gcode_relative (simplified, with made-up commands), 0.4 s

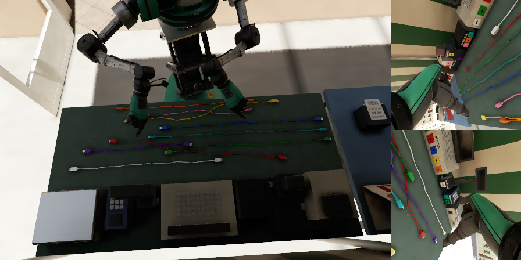R 495 -425 225, -4 -62 -79, 100 -5 -1, 72, tips 15 -12 123, 16 105 124, 6 44 75, -10 40 66, -21 39 60. L 583 29 213, 10 63 -77, -99 16 0, 72, tips 15 12 123, 15 -106 124, 6 -44 74, -10 -40 67, -21 -39 59. Base. Camera 956 -313 1099, -35 12 -93, 36 93 -2

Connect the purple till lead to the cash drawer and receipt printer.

T1 G91 G1 X-8.7 Y4.6 Z-11.8 A-1.6 B-0.2 C2.0 S71.9
T2 G91 G1 X0.0 Y0.0 Z0.0 A0.0 B0.0 C0.0 S72.0
